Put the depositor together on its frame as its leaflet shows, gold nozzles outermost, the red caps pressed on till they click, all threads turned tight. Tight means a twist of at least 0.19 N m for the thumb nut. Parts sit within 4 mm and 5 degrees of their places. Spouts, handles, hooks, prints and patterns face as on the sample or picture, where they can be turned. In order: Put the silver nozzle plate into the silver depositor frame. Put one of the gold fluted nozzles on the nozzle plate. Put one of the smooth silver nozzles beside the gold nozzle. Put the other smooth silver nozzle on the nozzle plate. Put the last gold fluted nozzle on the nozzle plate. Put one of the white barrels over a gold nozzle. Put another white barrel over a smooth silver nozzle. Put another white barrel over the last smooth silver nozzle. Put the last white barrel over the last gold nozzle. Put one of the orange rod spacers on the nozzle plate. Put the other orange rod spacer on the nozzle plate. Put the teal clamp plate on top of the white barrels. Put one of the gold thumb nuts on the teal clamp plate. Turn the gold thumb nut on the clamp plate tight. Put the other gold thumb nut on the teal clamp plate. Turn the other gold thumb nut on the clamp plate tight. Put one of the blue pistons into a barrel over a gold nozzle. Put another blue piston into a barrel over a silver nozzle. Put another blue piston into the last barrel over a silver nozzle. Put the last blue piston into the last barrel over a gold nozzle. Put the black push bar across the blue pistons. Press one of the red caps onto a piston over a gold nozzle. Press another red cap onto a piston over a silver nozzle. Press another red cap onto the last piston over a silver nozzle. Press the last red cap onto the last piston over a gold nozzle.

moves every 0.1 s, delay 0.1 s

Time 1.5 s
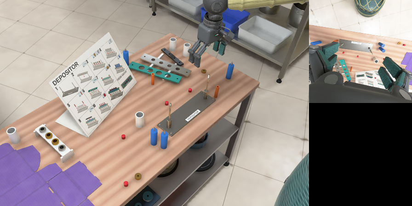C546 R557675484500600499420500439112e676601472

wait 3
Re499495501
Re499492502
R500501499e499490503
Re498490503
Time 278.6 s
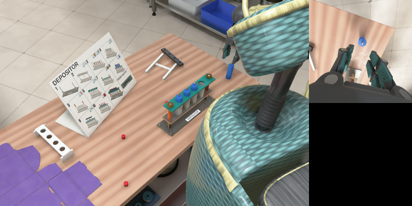C546 R608735566499600499571500430047e700636500

R503507505
R500502501
hold
hold
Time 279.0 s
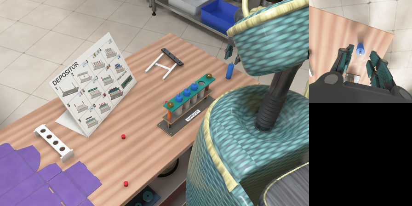C546 R609738568500600499571500430047e700637501

R499507500
R498516499501499500500
R499523499
R499524500e495508506
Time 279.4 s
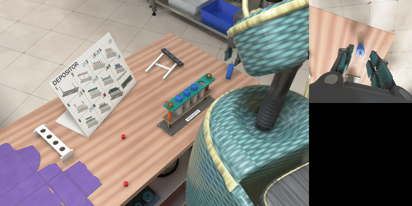C546 R609742568500600500572500430047e699638502

R500520500e496507505
R499513499e498505503
R499505499
hold
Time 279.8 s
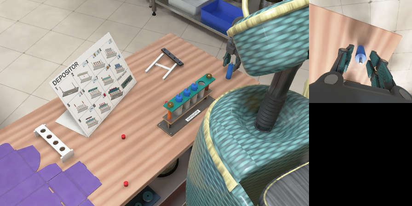C546 R609750568500600500572500430047e697640504

hold
R500500499500500500460
R500500499500500500460
R499499499500500500460
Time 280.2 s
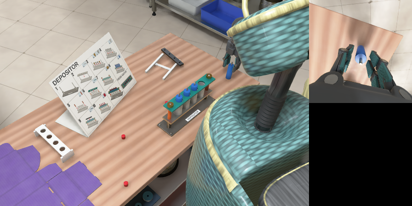C546 R609750568500600500572500430039e697640504

R499499500500500500471
hold
hold
hold
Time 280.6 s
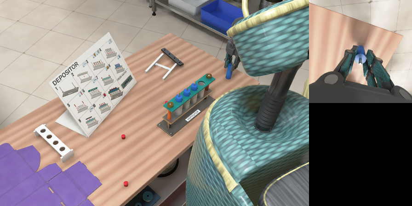C546 R609750568500600500572500430026e697640504

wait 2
R500490499
R499480499
R499471498
R497466497
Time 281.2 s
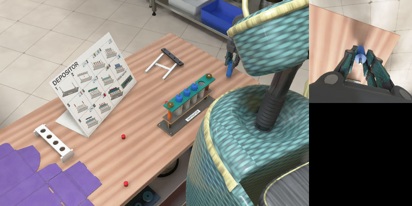C546 R609743568500600500572501430026e699638502

R491461491e505490493
R485459483e504489493
R479459475e500485494
R473461470e496482496
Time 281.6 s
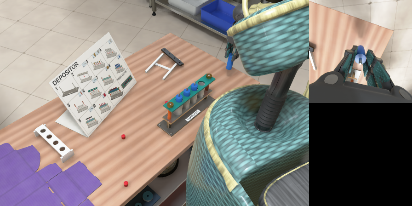C546 R603726562500600501572501431026e700633499

R469465466e491481499
R468468465e490481500
R468471463e488480500
R467472462e485479501
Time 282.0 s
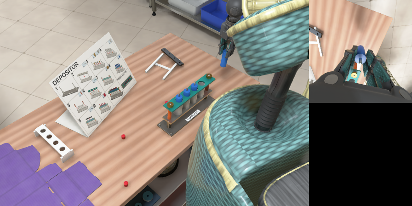C546 R590712547500600501572500430026e697624498

R465474462e482478502
R464476461e479477503
R464481460e477477503
R465486460e474478504
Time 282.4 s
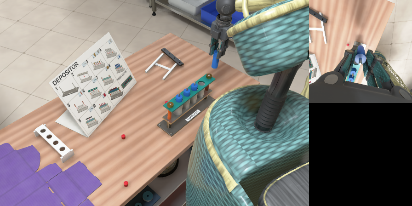C546 R575702530500600501572500430026e688614499

R467497463e472482507
R471509468e473488509
R482517480
R492518491
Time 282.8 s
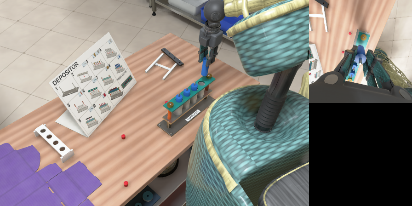C546 R564705517501600501572500431026e677608503

R498511498499501501500
hold
hold
hold
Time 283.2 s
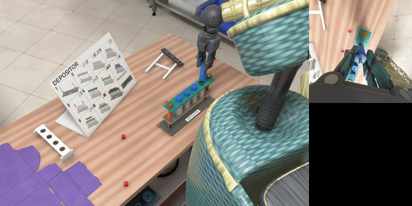C546 R563708517500600500571500430026e676609504

hold
R500507500501500500500
R500514499
R500515499
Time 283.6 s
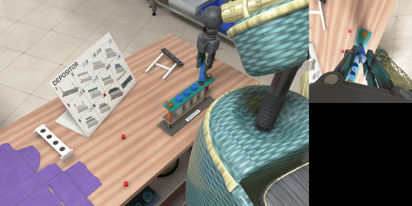C546 R563711517500600500571500430026e675610504

R499513500
R499513499e497506505
R500515499e497508506
R500521500e495509507
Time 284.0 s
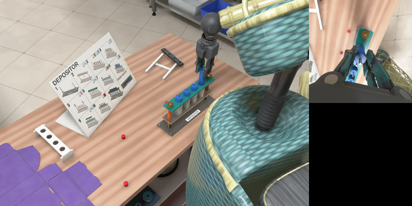C546 R563717517500600501571500430026e674612507

R500527500e492509508
R500528500e492510509
R500524500e493509508
R500518500e494505505
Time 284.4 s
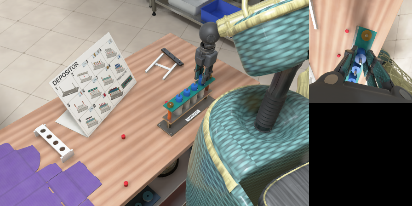C546 R563728517500600500571500430026e671616510

R500511500e496504503
Re499502501
R500501500
hold
hold
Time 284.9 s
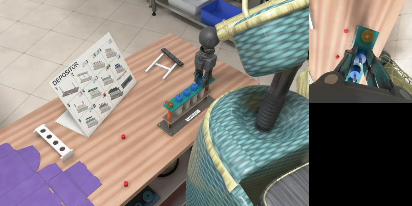C546 R563731517500600500571500430026e670617511

R499502500500500500516
hold
hold
R500499499
hold
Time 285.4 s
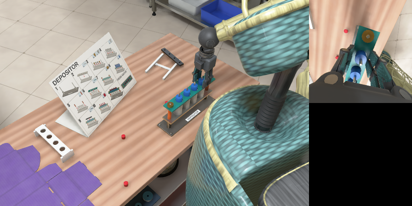C546 R563732517500600500571500430043e669617511

hold
hold
R500492500
R500482500
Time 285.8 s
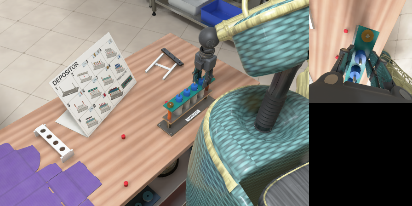C546 R563731517500600500571500430043e670616511

R499472500e508491492
R498467502500499500497e509491491
R496472512500495500500e504494495
R492481523500490500500e497499501
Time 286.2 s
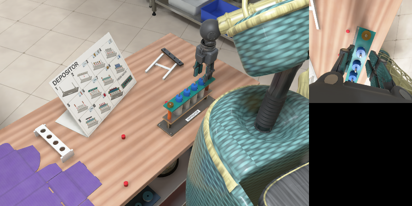C546 R563719518499600501572501431040e673613507

R488494533499486499500e489505508
R485505540498483499500e483511513
R484511543498482500500e480514515
R485514544499482500500e480514515
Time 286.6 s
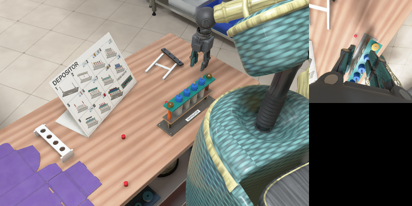C546 R558718533500600498586499449040e667617512

R485516544500482500500e478516516
R485518543500482500500e476518516
R485519543499482500500e475518515
R485520544499482500500e473520515
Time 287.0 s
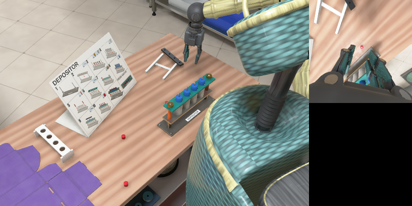C546 R551725552501600496596498474040e656624519

R485521544500481500500e472521515
R485521543500482500500e471522514
R485521543500482499500e469523513
R485522543500482499500e467524512
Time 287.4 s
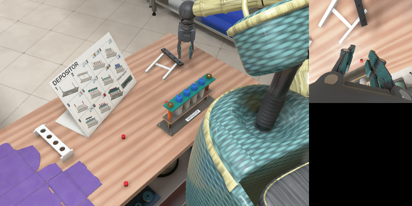C546 R545734571503600494600498501040e643634526

R484523544500482500500e466525511
R485523544500482499500e463527510
R485524543500482499500e461530509
R484525543501482499500e460532507
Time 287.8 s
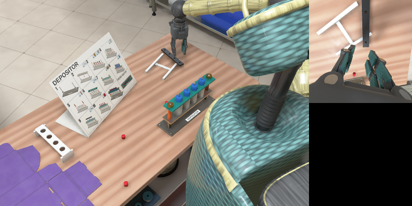C546 R539744590505600493596497528040e627646530

R486526540501483499500
R488525534501485499500
R492521523501490499500
R495515513501495500500
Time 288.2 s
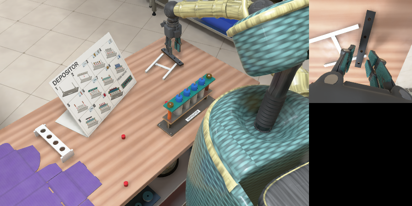C546 R534755606508599494587496550040e611659532

R498508506
R500503501501499500500
hold
hold
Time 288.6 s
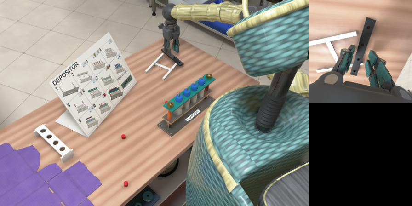C546 R533758609508600494585496553040e610661532

R499504499501500499500
R499510499502500498500
R499514499501500498500
R500514499
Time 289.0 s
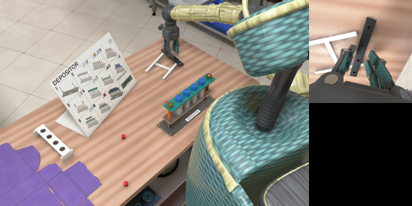C546 R533761609510599496585494553040e608662532

R501512499
R501508499
R500504499
hold
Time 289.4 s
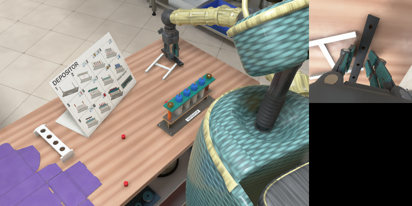C546 R533766608510599496585493553040e607664532

R500500500500500500460
hold
hold
hold
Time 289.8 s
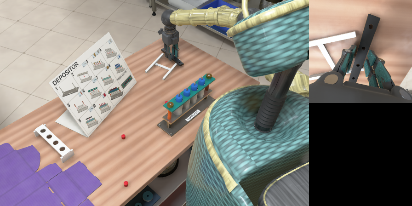C546 R533766608510599496585494553026e607664532

hold
hold
R500491499e504496500
R500482499e506491500
R500475497500501500500e508485499
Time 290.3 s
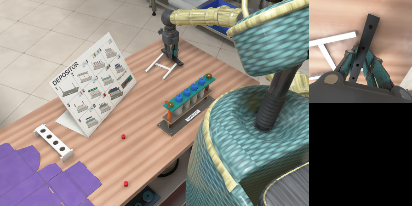C546 R533764608510599496585493553026e609662532

R501473491500503500500e512483500
R503472479501508500500
R505474466500512501500
R507475457500515502500
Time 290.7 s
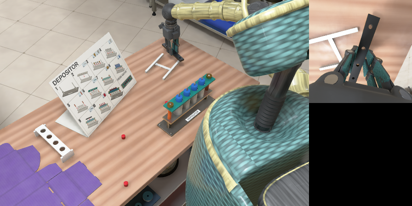C546 R534753602510599497589493545026e618652531

R507476453500517501500e535470495
R507477452500517501500
R507478452499517501500
R508478452499517501500e529475491
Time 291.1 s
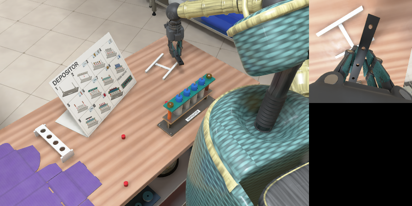C546 R537742582506600496597495523026e632638528

R508478451500518501500e529476490
R507478451500518501500e526475489
R507478452500517501500e524476489
R507479452500517501500e522477488
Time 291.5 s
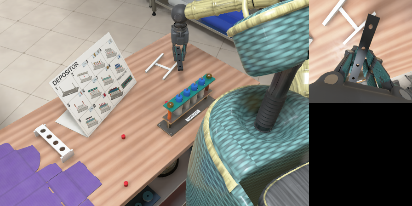C546 R540733561504600496600496497026e644628524

R507480451500518501500e521477487
R508480451501518500500e519479487
R508480452501518500500
R507481451500518500500
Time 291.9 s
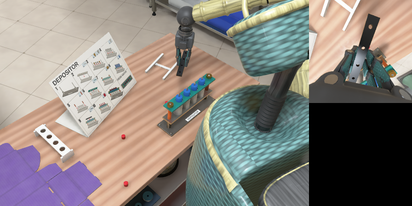C546 R544724541501600498596498470026e652618518

R507481451500518500500e513480487
R507483451501518500500
R508485451501518501500
R507489453500516500500
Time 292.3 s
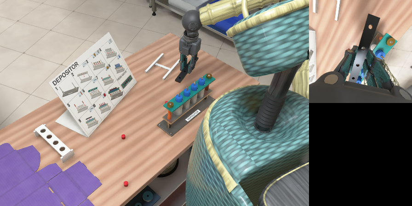C546 R547717519500600499584500446026e657608511

R506494458500515500500e501484490
R504502470500511500500e499491495
R502507483500506500500e497498500
R501506493499503500500
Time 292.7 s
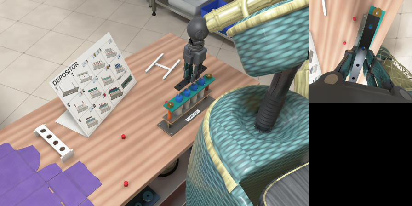C546 R549715504500600500572500431026e657603508

hold
hold
hold
R499506500500500499500
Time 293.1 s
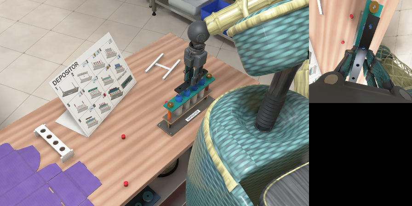C546 R550717503500600500571500430026e657604509

R499512500499500499500
R500512500
R500509500
R500510499
